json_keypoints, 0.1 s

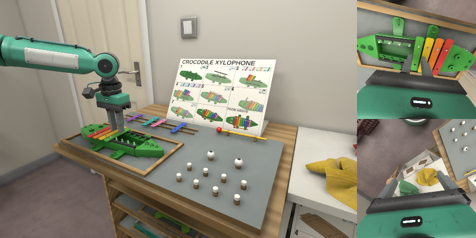R 577 -153 281, 0 0 -100, 10 100 0, 110. L 429 494 75, 0 0 -100, -30 95 0, 26. Base. Camera 197 -109 336, 60 71 -36, 76 -65 -4
{"right": {"points": [577.0, -153.1, 401.3, 570.4, -217.9, 281.4, 583.2, -88.5, 281.3]}, "left": {"points": [428.8, 493.6, 195.1, 422.0, 515.5, 75.1, 435.6, 472.1, 75.0]}, "base": [0.0, 0.0, 0.000]}

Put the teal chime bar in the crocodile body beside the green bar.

{"right": {"points": [576.8, -153.3, 401.5, 570.2, -218.0, 281.5, 583.0, -88.7, 281.4]}, "left": {"points": [453.6, 505.1, 203.8, 447.1, 528.6, 83.8, 461.9, 481.9, 83.8]}}
